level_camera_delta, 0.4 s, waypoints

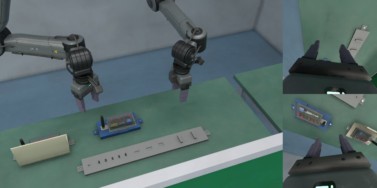R -208 809 773, 0 100 0, -61 0 -79, 60. L 147 852 869, 0 100 0, 32 0 -95, 67. Base. Camera 969, -1 70 71, 100 1 0

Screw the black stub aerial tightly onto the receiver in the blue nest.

R499499501500498500500 L500500500 B500500500
